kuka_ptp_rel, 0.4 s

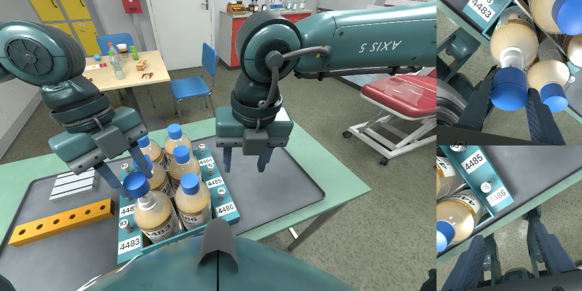R joints 113 27 -93 120 -69 86 -88, 322 -52 265, 0 0 -100, 1 -100 0, 56. L joints 126 56 -110 131 126 -77 119, 286 153 265, -18 -21 -96, 77 -64 0, 39. Torso joints 420. Base. Head 0 45. Camera 110 0 530, 71 0 -71, 0 -100 0

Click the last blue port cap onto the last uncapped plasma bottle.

L: PTP_REL {A1 -1.94, A2 0.00, A3 -1.18, A4 1.08, A5 -2.72, A6 1.98, A7 0.42}
L: GRIP(28.9)
